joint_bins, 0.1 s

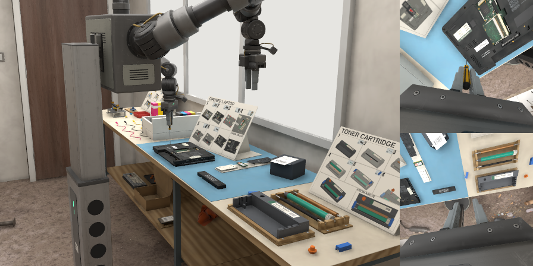R joints 128 40 -123 123 -69 20 -12, 448 -291 1242, 0 0 -100, -1 -100 0, 30. L joints 83 57 -119 94 -55 -6 -108, 453 458 954, 0 0 -100, -81 -59 0, 14. Torso joints 931. Base. Camera -498 -1609 1457, 47 85 -24, 88 -48 0

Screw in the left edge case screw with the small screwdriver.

128 128 128 128 128 128 128 69 130 127 125 127 130 130 96 0 128 128 128 128
